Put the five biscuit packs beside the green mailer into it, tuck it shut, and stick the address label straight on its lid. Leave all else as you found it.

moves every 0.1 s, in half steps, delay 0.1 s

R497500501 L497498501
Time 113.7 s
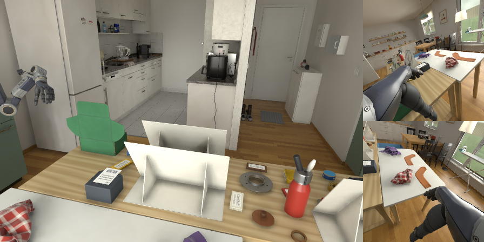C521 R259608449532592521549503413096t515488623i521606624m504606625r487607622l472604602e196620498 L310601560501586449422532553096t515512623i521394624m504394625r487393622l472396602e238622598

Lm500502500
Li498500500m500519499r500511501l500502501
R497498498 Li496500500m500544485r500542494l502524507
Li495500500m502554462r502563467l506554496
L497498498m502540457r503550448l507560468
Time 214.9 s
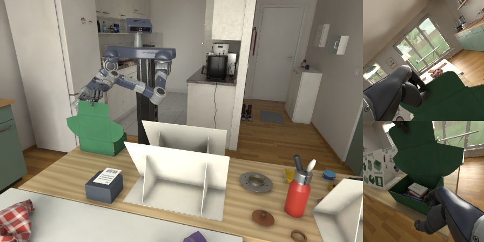C521 R372654597576564494492500400032t515514624i515579625m506544574r490540566l478539560e319623703 L385600553486583446520556581000t515465624i517453624m506456568r490460560l479460554e469603617

Rm501500500 L505500508478500505500
L503502509477500506500m500500497l500499498
L505502510478500507500r500499499
Ri499499500 L505502510480500506500
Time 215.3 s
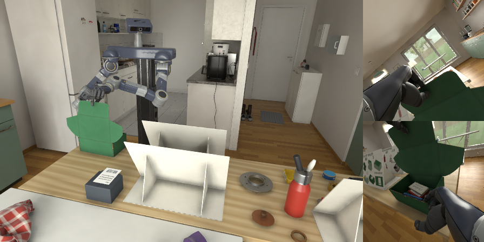C521 R372654597576564494492500400033t515514624i515580625m507544574r490540566l478539560e319623703 L385601554483573434518568571000t515466624i517452624m506456564r490459558l478459552e472608620

L505504510477500506500m500499499r499499499l500499499
Ri499498500 L505504510477500506500e517520514
L506506509477500506500
Ri500497500 L506508506477500506500r500498499
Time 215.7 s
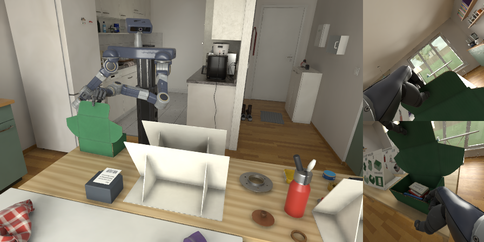C521 R372654597576564494492500400033t515514624i515581625m507544574r490540566l478539560e319623703 L386601556480562424515579560000t515466624i517452624m506455563r490458556l478458551e475613623

L506512506477500506500
Ri500496500 L504520505478500505500
L504538505480500506500
Ri500496500 L502554504482500505500
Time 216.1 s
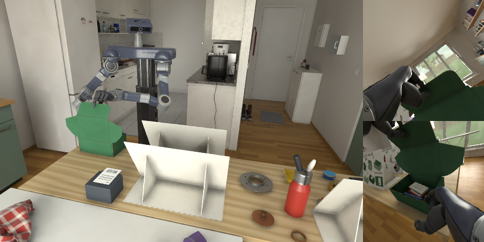C521 R372654597576564494492500400033t515514624i515581625m507544574r490540566l478539560e319623703 L386604557478548415512588546000t516465623i517452624m506455563r490457556l478458551e477618627

Ri500495500 L503560502486500503500e505516515
L503552499492500502500
L502534497
hold
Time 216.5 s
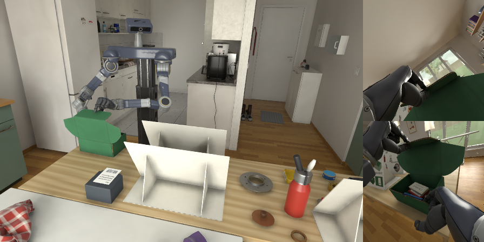C521 R372654597576564494492500400033t515514624i515580626m507544574r490540566l478539560e319623703 L386613558476539411510592537000t516464623i517452624m506455563r490457556l478458551e478622631

Ri500495499
hold
L502498501500500500500
hold
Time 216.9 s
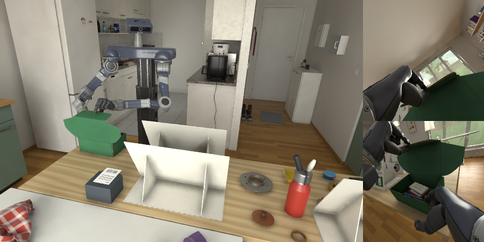C521 R372654597576564494492500400032t515514624i515579625m507544574r490540566l478539560e319623703 L386613557476538411509592537000t516464624i517452624m506455563r490457556l478458551e478622631

Ri500496500
hold
L501498503500500500500
hold
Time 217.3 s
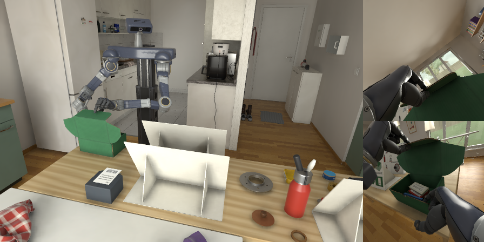C521 R372654597576564494492500400032t515514624i515579625m507544574r490540566l478539560e319623703 L386612558476537410509593536000t516464624i517453624m506455563r490457556l478458551e478622631

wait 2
Lt503473488i504523488
Lt501486495i502511495
Lt500501500i500500499
Ri501496500 Lt500502500i499499500
Lt500503500i499498500
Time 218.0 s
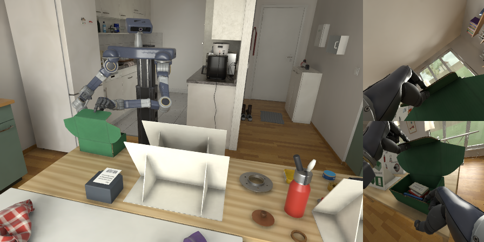C521 R372654597576564494492500400032t515514624i515579625m507544574r490540566l478539560e319623703 L386612558475537410509593536000t516465624i518452624m506455563r490457556l478458551e478622631

Lt500503500i500497500
Lt500508500i499488500m500501503r500502502l500501502
L503502499t500515500i499477499m500502504r500501504l500501503
Ri500496500 Lt500518501i499469498m500501507r500502507l501502506
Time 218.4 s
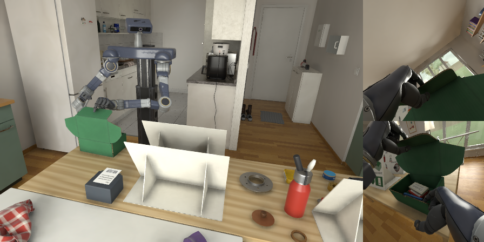C521 R372654597576564494492500400032t515514624i516579625m507544574r490540566l478539560e319623703 L386612558475537410509593536005t515470624i517445625m506455564r490457556l478458551e478622631

Lt500512501i499482500m500500506l500501504
Ri499497500 Li499494501m500500505r500500503l500500503
Lt500501500m500500506r500500502l500500502
Li500503501r500500502
